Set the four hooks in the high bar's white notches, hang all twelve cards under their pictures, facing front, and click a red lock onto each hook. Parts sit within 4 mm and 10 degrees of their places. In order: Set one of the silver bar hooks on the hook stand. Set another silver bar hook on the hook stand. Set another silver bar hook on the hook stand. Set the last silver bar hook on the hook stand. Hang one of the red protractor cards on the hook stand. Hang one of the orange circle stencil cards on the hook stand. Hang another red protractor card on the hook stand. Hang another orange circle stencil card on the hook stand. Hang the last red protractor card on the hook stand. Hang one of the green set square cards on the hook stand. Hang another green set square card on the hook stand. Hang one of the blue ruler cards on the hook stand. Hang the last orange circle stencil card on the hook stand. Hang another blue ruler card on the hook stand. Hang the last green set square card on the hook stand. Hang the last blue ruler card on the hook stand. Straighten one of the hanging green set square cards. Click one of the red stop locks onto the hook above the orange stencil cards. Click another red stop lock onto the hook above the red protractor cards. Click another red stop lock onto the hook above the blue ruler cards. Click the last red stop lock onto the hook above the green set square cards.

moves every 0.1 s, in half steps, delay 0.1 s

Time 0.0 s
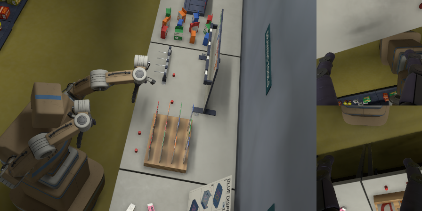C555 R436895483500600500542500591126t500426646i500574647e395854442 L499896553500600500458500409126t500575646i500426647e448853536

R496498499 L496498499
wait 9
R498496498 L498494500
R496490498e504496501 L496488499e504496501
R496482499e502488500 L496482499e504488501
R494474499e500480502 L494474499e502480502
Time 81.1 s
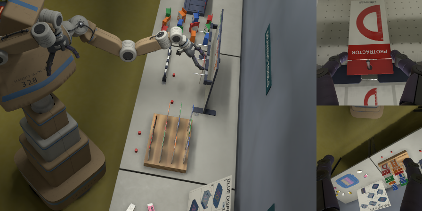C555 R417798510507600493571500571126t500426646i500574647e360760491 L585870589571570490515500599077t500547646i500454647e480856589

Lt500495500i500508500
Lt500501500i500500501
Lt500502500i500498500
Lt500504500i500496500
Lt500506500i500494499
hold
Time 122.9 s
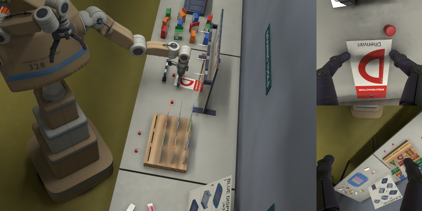C555 R423784513505600492584500554126t500426646i500574647e364746506 L560928601500600500525500597072t500546646i500457646e493856600

L472500452502510500500t500494500i500507500
L472502454500510500500t500495500i500504500
L469502456498510500500t500495500i500504500
L467502457498506502500t500495500
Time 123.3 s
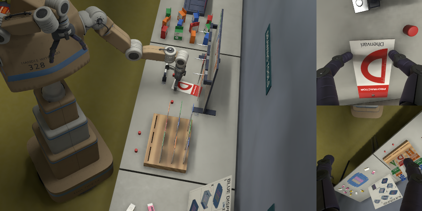C555 R423784513505600492584500554126t500426646i500574647e364746506 L555928592501600501532499595066t500544646i500461646e488861596

L465502459i500501500
L463502461t500496500
L463502461498494502500
L460502465498486502500
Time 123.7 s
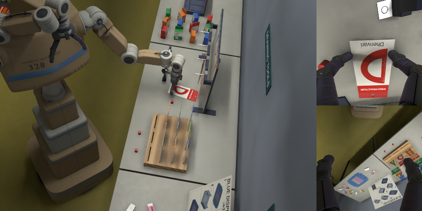C555 R423784513505600492584500554126t500426646i500574647e364746506 L549928584501600501533499594066t500543646i500461646e483865592

L461502471498474502500t500497500
L459502476498466502500i500500501
L454502482498462502500
L449502487500462502500
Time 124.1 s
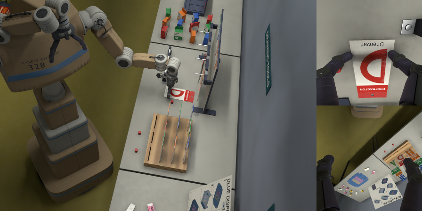C555 R423784513505600492584500554126t500426646i500574647e364746506 L543928578501600500515500599066t500543646i500460646e476869589

L446502493500464502500i500501500
L448502495498466502500
L454504496498474502500
L464502497500480502500
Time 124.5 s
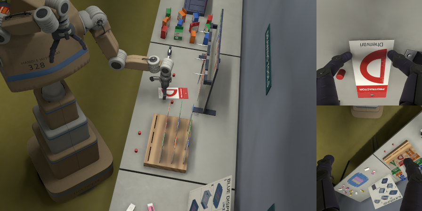C555 R423784513505600492584500554126t500426646i500574647e364746506 L534928577501600500491500600065t500542646i500460647e467874588

L478502499
hold
hold
L494500501
L494496501
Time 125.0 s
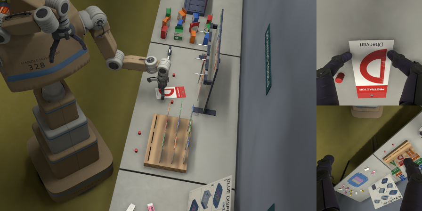C555 R423784513505600492584500554126t500426646i500574647e364746506 L531928577500600501485499599065t500542646i500460647e464875589

L494492499
L496490499i500501500
L498484500t500503500i500497500
L502476502t500504500i500496500
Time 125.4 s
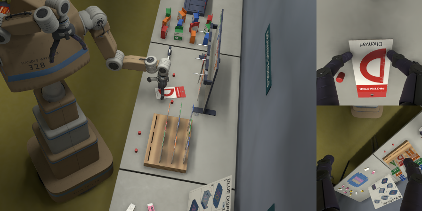C555 R423784513505600492584500554126t500426646i500574647e364746506 L530927576500600500485500599064t500541646i500460647e464875589

L516464502t500512500i500488500
L536456505i500489500
L561456510
L579460514500502500500
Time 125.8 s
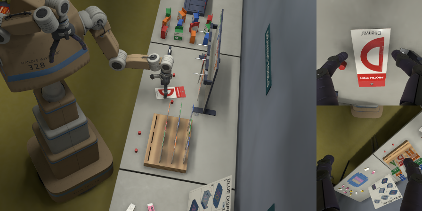C555 R423784513505600492584500554126t500426646i500574647e364746506 L536920577500600500485500599085t500552646i500450647e468873588

L586472517
L582482519500502498500
L562490516
L539494511
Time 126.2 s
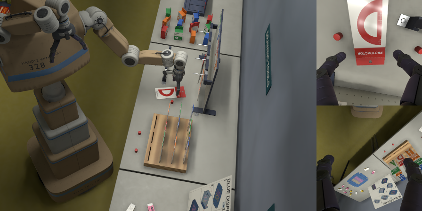C555 R424784513505600492584500554126t500426646i500574647e364746506 L553916581499600500486500599088t500553646i500448647e484864588

L516496504
L502496502
hold
hold
L496504499
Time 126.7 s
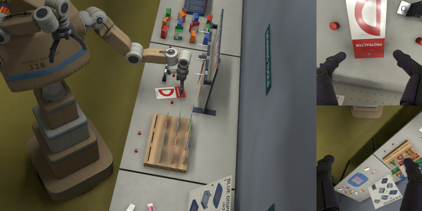C555 R423784513505600492584500554126t500426646i500574647e364746506 L557916582500600500486500599088t500553646i500448647e489860589

L496514499
L496528499
L496534501
L496536501
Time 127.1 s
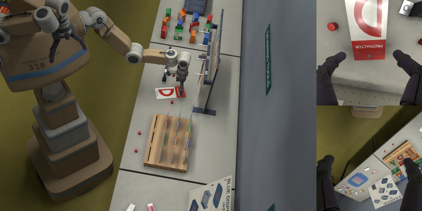C555 R423784513505600492584500554126t500426646i500574647e364746506 L557920581500600500486500599088t500553646i500448647e489860589

L496532501
L496526501
L496516501
L496510499
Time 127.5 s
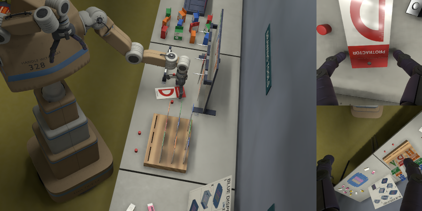C555 R423784513505600492584500554126t500426646i500574647e364746506 L557927581500600500486500599088t500553646i500448647e489860590

L496504499
L496504499500498500500
hold
hold
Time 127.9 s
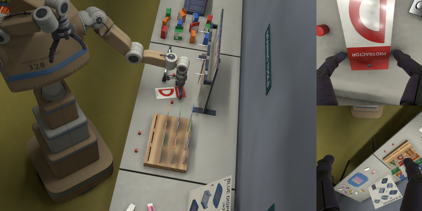C555 R423784513505600492584500554126t500426646i500574647e364746506 L557929581500600500486500599088t500553646i500448646e490860590

Lt500493500i500506500
hold
hold
Li500507501
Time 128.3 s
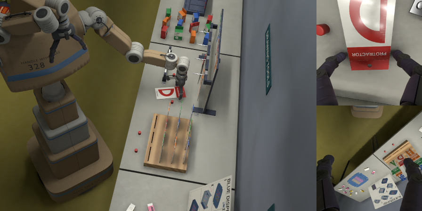C555 R423784513505600492584500554126t500426646i500574647e364746506 L557929581500600500486501599085t500550646i500449646e490859590

Lt500497500i500507501
L494502501500500500500t500503500
hold
hold
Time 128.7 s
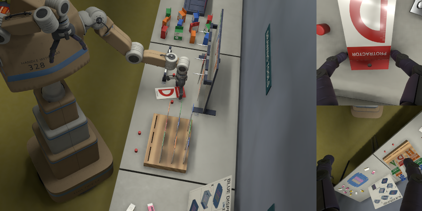C555 R423784513505600492584500554126t500426646i500574647e364746506 L557929581500600499486501599081t500548646i500451646e490860590

Li500506501
Lt500499501i500503501
Lt500488500i500518500
Lt500477498i500534495
Lt500470495i500544490
Lt500478497i500533493
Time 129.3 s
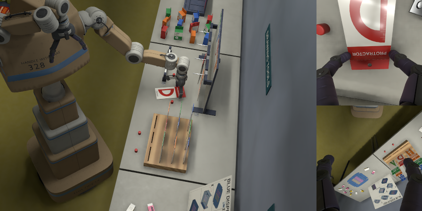C555 R423784513505600492584500554126t500426646i500574647e364746506 L557928581501600499486501599064t500541646i500461646e490860590

hold
Lt500482497i500530493
Lt500481496i500531492
Lt500480496i500532491
hold
L494504501
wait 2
L494500501
L494492501
L496480501
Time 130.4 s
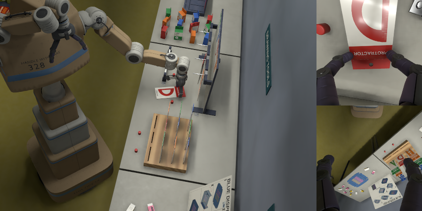C555 R423784513505600492584500554126t500426646i500574647e364746506 L557928581500600500486500599061t500540645i500462646e490860590

L498466500
L496454499501500496500
L496450499501502492500
L496452501500502486500
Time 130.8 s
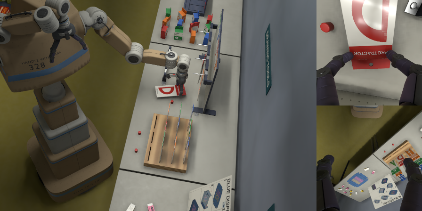C555 R424784513505600492584500554126t500426646i500574647e364746506 L557923581501600500486500599061t500540645i500462646e488861589

L496454501499504478500
L494456503500504470500
L494458503499506464500
L494458503499506460500
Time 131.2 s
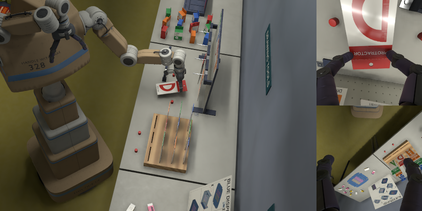C555 R423784513505600492584500554126t500426646i500574647e364746506 L557914582516599500488502599061t500540645i500462646e481867590

L494460503499506460500
L494460503499506460500
L496460503499506460500
L496460503499506458500
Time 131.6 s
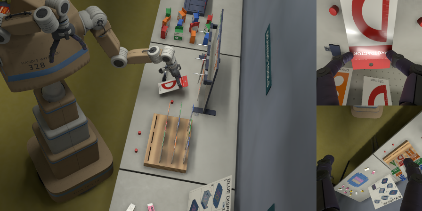C555 R423784513505600492584500554126t500426646i500574647e364746506 L557906582543590498493505600061t500540645i500462646e468873593

L497462506499506458500e441516533
L497464508499506460500
L498464512499506460500
L500464514499506458500
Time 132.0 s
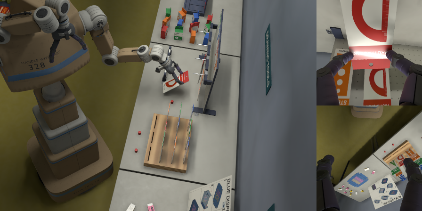C555 R423784513505600492584500554126t500426646i500574647e364746506 L558898583567574496499507600061t500540645i500462646e456877599

L502466516499506460500
L502466516501506458500
L502466516499506458500
L502466516499506458500
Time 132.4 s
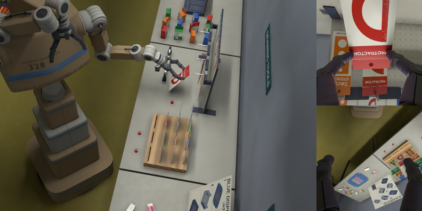C555 R423784513505600492584500554126t500426646i500574647e364746506 L559891586585552492506506600061t500540645i500462646e445877607

L502466518499506458500
L504466519499506458500
L504466517499506460500
L504468517499506462500
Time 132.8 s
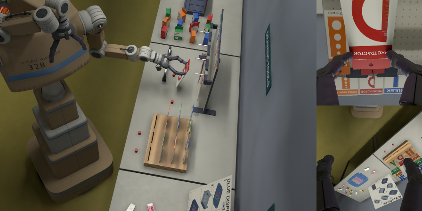C555 R423784513505600492584500554126t500426646i500574647e364746506 L560884589596526488511503599061t500540645i500462646e438877611

L502472512500506468500
L501480510499504476500
L499484506500502484500
L498490504499500490500
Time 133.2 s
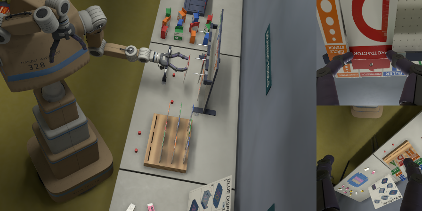C555 R423784513505600492584500554126t500426646i500574647e364746506 L562879592599504485515501599061t500540645i500462646e436876613

hold
hold
hold
L500490498
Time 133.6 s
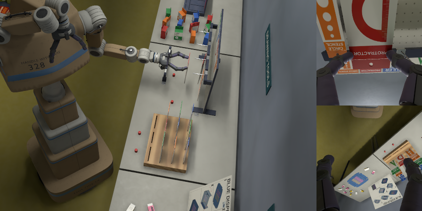C555 R423784513505600492584500554126t500426646i500574647e364746506 L562878592599500485515500599061t500540645i500462646e436876613

L506484497
L513480494
L519478492
L527482493e532502488
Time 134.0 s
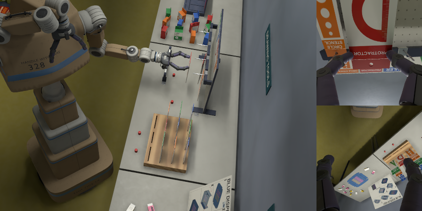C555 R423784513505600492584500554126t500426646i500574647e364746506 L564875591599500485515500599061t500540645i500462646e438876612

L535484492
L541492493
L545494492
L545496494
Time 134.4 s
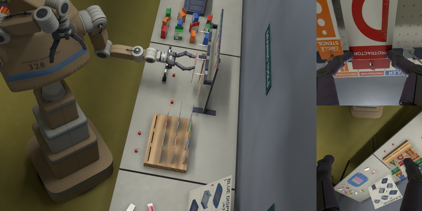C555 R423784513505600492584500554126t500426646i500574647e364746506 L572873590599500485515500599061t500540645i500462646e445876610

L539494495
L527494495
L512494498
L502496500
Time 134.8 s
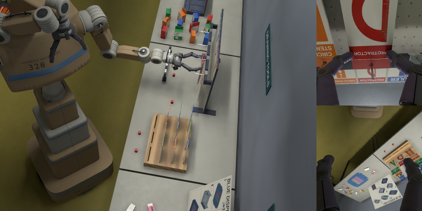C555 R423784513505600492584500554126t500426646i500574647e364746506 L580873588599500485515500599061t500540645i500462646e454876609

hold
L498496500
hold
hold
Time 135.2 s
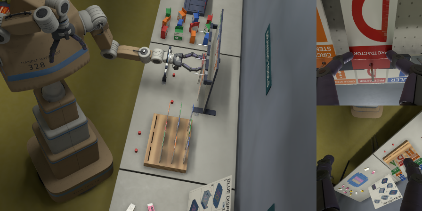C555 R423784513505600492584500554126t500426646i500574647e364746506 L580873588599500485515500599061t500540645i500462646e455876609

hold
hold
Lt500481497i500531493
Lt500492500i500516498
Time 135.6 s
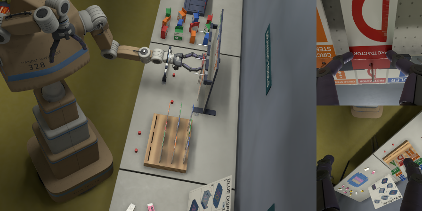C555 R423784513505600492584500554126t500426646i500574647e364746506 L580873588599500485515500599061t500540645i500462646e455876609

Lt500507501i500495501
Lt500513500i500484500
Lt500515500i500480500
Lt500510500i500485500
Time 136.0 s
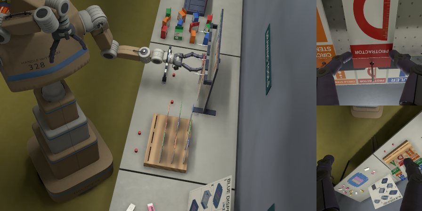C555 R423784513505600492584500554126t500426646i500574647e364746506 L580873588599500485515500599076t500548646i500456647e455876609

Lt500503500i500494500
hold
L492496503i500501500
L477496505
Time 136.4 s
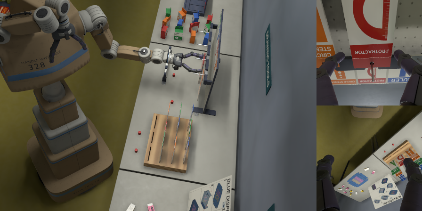C555 R423784513505600492584500554126t500426646i500574647e364746506 L580873588599500485515500599092t500554646i500446647e455876609

L463496505
L459496505
L467496506
hold
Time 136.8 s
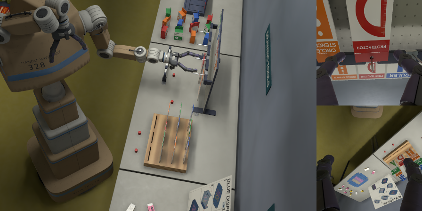C555 R423784513505600492584500554126t500426646i500574647e364746506 L574873589599500485515500599091t500554646i500446647e449876610

L494496501
hold
hold
B500497500
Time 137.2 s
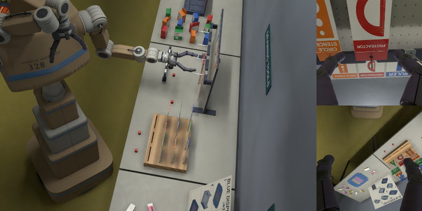C555 R423784513505600492584500554126t500426646i500574647e364746506 L573873590599500485515500599091t500554646i500446647e447876610

B499487500
B497471500
B495457500
B495450500
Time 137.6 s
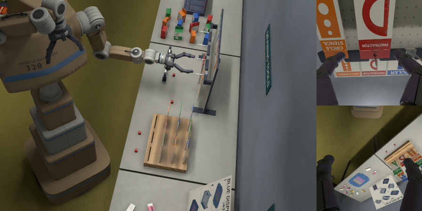C555 R418784510505600492584501554126t500426646i500574647e359746503 L567874587599500485515500599091t500554646i500446647e442876608

B495450499
B496459499
B497472500
hold
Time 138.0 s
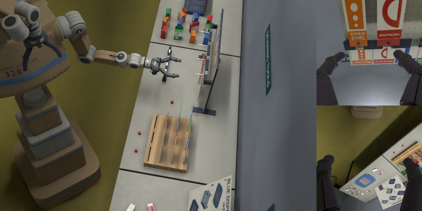C555 R398784500506600492584499554126t500426646i500574647e342746495 L548872577599499485515500599091t500554646i500446647e425876599

hold
hold
hold
hold
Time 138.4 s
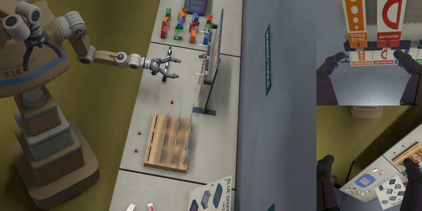C555 R400784501505600492584500554126t500426646i500574647e340746494 L549874577599500485515500599091t500554646i500446647e423876598

hold
hold
hold
hold
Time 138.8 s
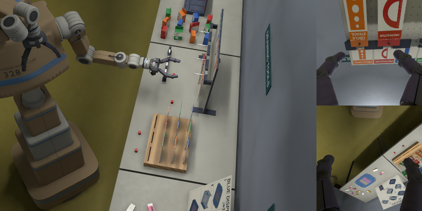C555 R398784501505600492584500554126t500426646i500574647e339746494 L548873577599500485515500599091t500554646i500446647e423876598

hold
L489498489501500504500t500497500i500503500
L480500471502500512500t500496500i500504500
L468506448503500523500t500496500i500504500
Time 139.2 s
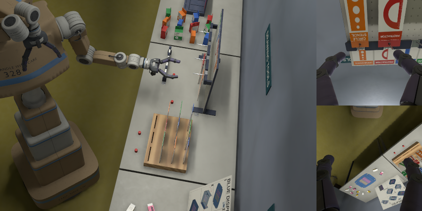C555 R399784501505600492584500554126t500426646i500574647e339746494 L547874576599502485515500599089t500553646i500448647e423876598

L459510428504500529500t500497500i500504500
L451512413506500535500i500504500
L450512407507500539500t500498500i500504500
L452514403507500541500t500499500i500504500
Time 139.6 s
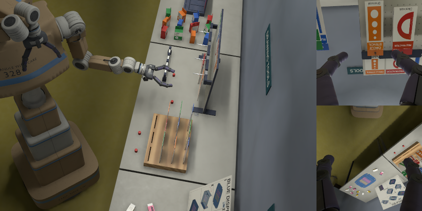C555 R399784501505600492584500554126t500426646i500574647e340746494 L539877560596523485515500599080t500549646i500452647e419878589

L457516400507500541500t500490500i500517499
L465516397507500541500t500497500i500506500
L473516396507500541500t500486499i500520497e558464364
L479516396507500541500t500503500i500492500e569450370
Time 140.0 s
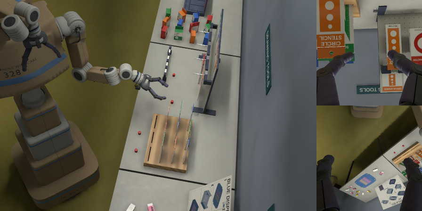C555 R399784501505600492584500554126t500426646i500574647e340746494 L531881539585550486516500599064t500543646i500463647e422877568

L484514409507500537500e567442392
L487508432507500527500
L490504454504498519500
L492500481501498510500
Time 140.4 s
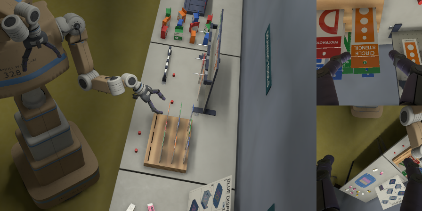C555 R399784501505600492584500554126t500426646i500574647e340746494 L528885522572568488516500599072t500545646i500456647e434867546

L495498495
hold
hold
L506500501
L516504498502500502500
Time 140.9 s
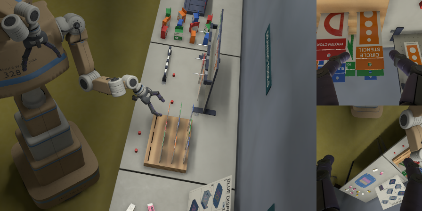C555 R399784501505600492584500554126t500426646i500574647e339746494 L528885520570570489516500599074t500546646i500455646e435865543

L527506495
L535506494500500500500
L529506496
L518502498
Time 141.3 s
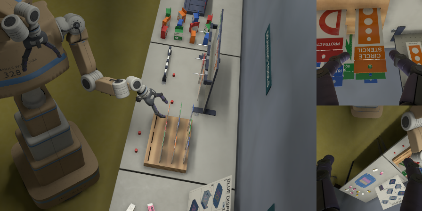C555 R399784501505600492584500554126t500426646i500574647e339746494 L533887519569571489515500599074t500546646i500455646e439864543

L508498501
hold
hold
Lt500495500i500505500
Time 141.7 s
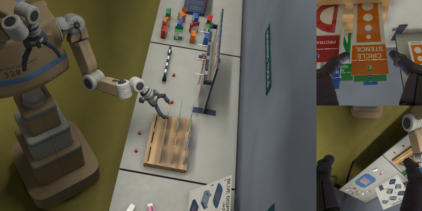C555 R399784501505600492584500554126t500426646i500574647e339746494 L536888519570571489515500599074t500546646i500455646e440863543

hold
Li500505500
Lt500495500i500505500
Lt500495500i500505500
Lt500500499i500501500
